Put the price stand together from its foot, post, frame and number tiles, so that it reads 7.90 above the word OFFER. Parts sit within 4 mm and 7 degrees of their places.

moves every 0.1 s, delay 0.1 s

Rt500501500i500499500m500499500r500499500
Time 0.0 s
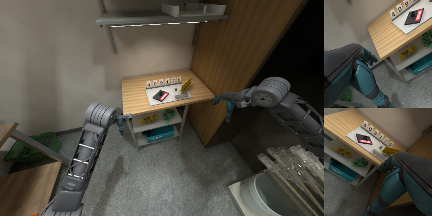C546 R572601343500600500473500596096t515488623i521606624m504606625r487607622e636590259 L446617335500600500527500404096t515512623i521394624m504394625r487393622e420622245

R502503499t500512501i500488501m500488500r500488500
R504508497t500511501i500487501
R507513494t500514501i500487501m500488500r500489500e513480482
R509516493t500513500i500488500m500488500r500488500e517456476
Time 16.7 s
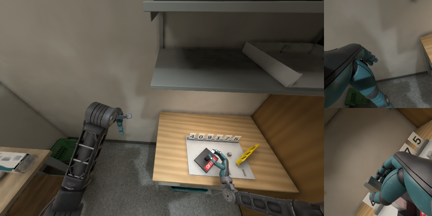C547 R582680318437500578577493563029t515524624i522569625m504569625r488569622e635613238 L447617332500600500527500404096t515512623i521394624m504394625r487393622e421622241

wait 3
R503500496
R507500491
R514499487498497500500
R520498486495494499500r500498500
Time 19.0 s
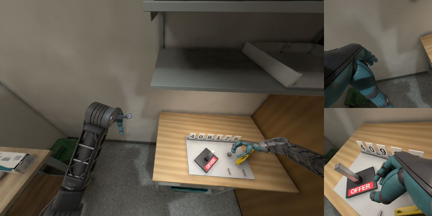C547 R621677318438564455468531589025t515527625i521567626m504567625r488568622e641590248 L447617331500600500528500404096t515512623i521394624m504394625r487393622e421622242

R514497506507461489500
R513497505509460491500
R512498504510460494500
R512498503511460496500
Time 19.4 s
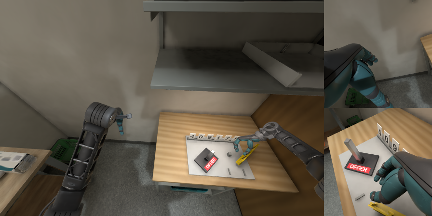C547 R629676320480577439430532564025t515527625i521567626m504567625r488568622e632598259 L447617332500600500528500404096t515512623i521394624m504394625r487393622e421622242

R511498502511460498500
R511498502511461500500e495494509
R511498501510461502500
R512498501510461504500
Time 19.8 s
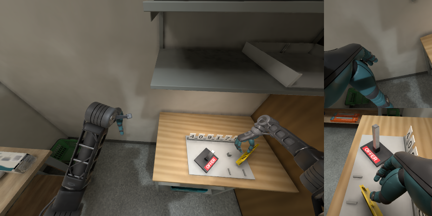C547 R636676322515586451406528521025t515527625i521567626m504567625r488568622e628598264 L447617332500600500528500404096t515512623i521394624m504394625r487393622e421622241

R511499500508461506500
R511500501507461507500
R511500501506461507500
R511500501505461508500
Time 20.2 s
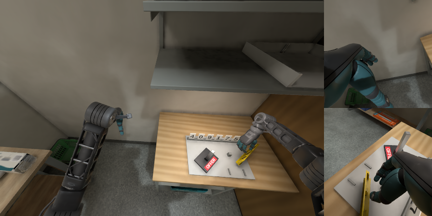C547 R641675323530593476407522469025t515527625i521567626m504567625r488568622e628597266 L447617332500600500528500404096t515512623i521394624m504394625r487393622e421622242

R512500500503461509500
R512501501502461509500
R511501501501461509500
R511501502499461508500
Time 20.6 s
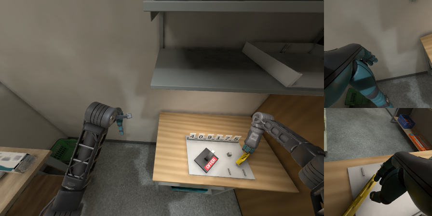C547 R646675324527596496432516429025t515527625i521567626m504567625r488568622e627596267 L447617332500600500527500404096t515512623i521394624m504394625r487393622e421622242

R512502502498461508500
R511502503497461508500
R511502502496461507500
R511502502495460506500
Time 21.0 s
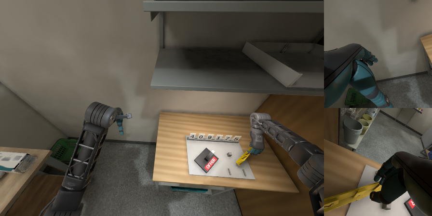C546 R651676325512599507487508401025t515527625i521567626m504567625r488568622e626596268 L447617332500600500527500404096t515512623i521394624m504394625r487393622e421622241

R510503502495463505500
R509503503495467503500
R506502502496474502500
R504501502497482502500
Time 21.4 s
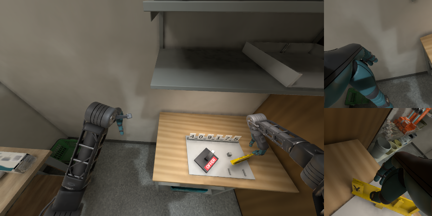C547 R654677326502600503540502408025t515527625i521567626m504567625r488568622e627595267 L447617332500600500527500404096t515512623i521394624m504394625r487393622e421622242

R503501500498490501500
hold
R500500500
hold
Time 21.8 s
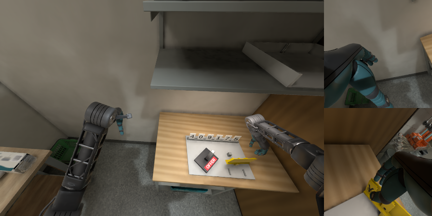C547 R655678326500600500555500417025t515527625i521567626m504567625r488568622e628594266 L447617332500600500527500404096t515512623i521394624m504394625r487393622e421622242

hold
R497501497499504502500
R494501493498508505500
R489502486497514509500
R486504480496520513500
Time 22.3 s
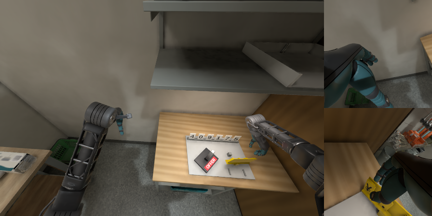C547 R654678325497600499551500414025t515527625i521567626m504567625r488568622e628595266 L447617332500600500527500404096t515512623i521394624m504394625r487393622e421622242

R484504477495523515500
R483504478496523514500
R487503483497518511500
R492502489499511508500
